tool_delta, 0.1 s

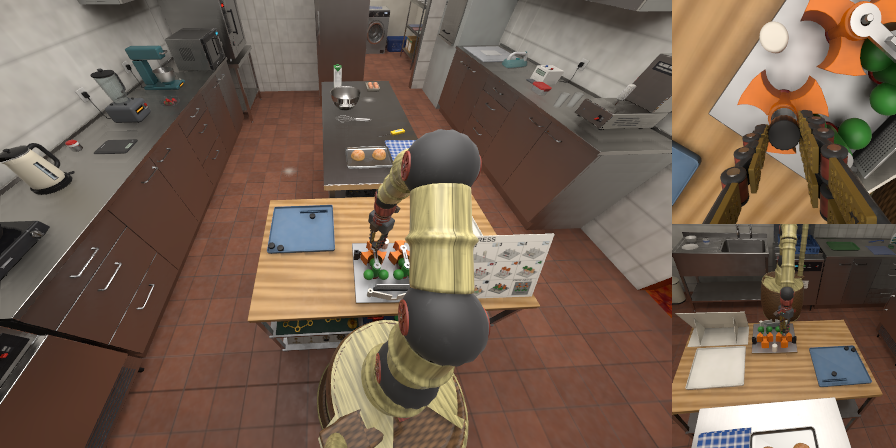R 174 817 549, 0 100 0, 65 0 -76, 30. Base. Camera 1792, 0 78 63, 100 0 0

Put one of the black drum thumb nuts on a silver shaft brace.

R504500506500500500470 B500500500
